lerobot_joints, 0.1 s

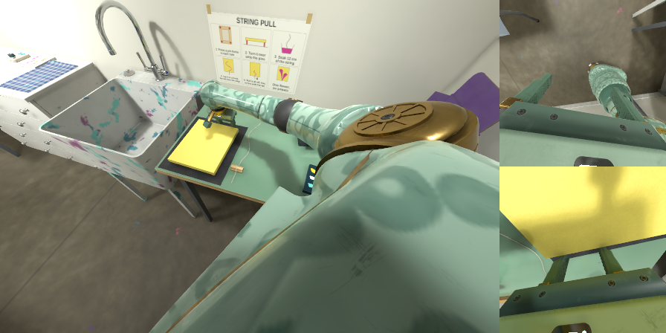R joints 56 37 -47 61 67 -101 -67, 584 -441 38, 13 -32 -94, 93 38 0, 56. L joints -2 124 -7 132 126 -67 55, 326 378 226, 0 0 -100, 0 -100 0, 110. Torso joints 357. Base. Head -49 55. Camera 107 -54 563, 38 -43 -82, -75 -66 0
{"right_j1.pos": 55.9, "right_j2.pos": 37.1, "right_j3.pos": -47.3, "right_j4.pos": 60.6, "right_j5.pos": 66.9, "right_j6.pos": -101.0, "right_j7.pos": -66.9, "right_grip.pos": 51, "left_j1.pos": -2.0, "left_j2.pos": 124.2, "left_j3.pos": -6.9, "left_j4.pos": 131.5, "left_j5.pos": 126.0, "left_j6.pos": -66.7, "left_j7.pos": 54.9, "left_grip.pos": 100, "t1.pos": 357.3, "forward.pos": 0.0, "left.pos": 0.0, "turn_left.pos": 0.0, "pan.pos": -48.8, "tilt.pos": 55.1}

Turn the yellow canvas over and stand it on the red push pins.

{"right_j1.pos": 56.6, "right_j2.pos": 37.8, "right_j3.pos": -46.8, "right_j4.pos": 61.8, "right_j5.pos": 68.3, "right_j6.pos": -103.2, "right_j7.pos": -66.2, "right_grip.pos": 51, "left_j1.pos": -1.9, "left_j2.pos": 124.2, "left_j3.pos": -6.9, "left_j4.pos": 131.6, "left_j5.pos": 126.0, "left_j6.pos": -66.7, "left_j7.pos": 54.9, "left_grip.pos": 100, "t1.pos": 357.3, "forward.pos": 0.0, "left.pos": -0.1, "turn_left.pos": 0.0, "pan.pos": -48.7, "tilt.pos": 55.1}
